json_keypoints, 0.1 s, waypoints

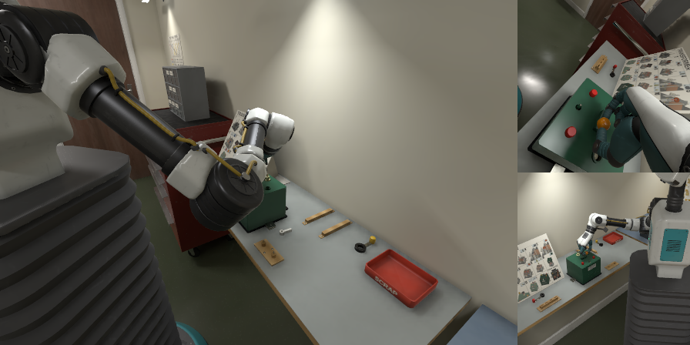R 409 -343 951, 0 0 -100, 61 80 0, 7, tips 18 31 106, 19 61 108, 7 45 62, -11 42 56, -22 42 51. Base. Camera -262 -600 1333, 84 31 -44, 33 -94 -3
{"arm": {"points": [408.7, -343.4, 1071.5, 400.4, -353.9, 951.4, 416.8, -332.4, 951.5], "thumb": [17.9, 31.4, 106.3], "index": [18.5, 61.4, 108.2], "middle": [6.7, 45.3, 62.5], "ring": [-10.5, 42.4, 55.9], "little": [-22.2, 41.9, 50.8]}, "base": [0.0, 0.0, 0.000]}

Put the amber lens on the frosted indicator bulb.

{"arm": {"points": [403.2, -388.2, 1056.6, 397.1, -394.4, 936.5, 409.7, -378.9, 936.7], "thumb": [18.4, 37.5, 102.8], "index": [19.0, 53.6, 104.2], "middle": [6.7, 44.5, 63.3], "ring": [-9.8, 41.9, 56.6], "little": [-21.7, 41.9, 50.6]}, "base": [0.3, 0.4, 0.001]}
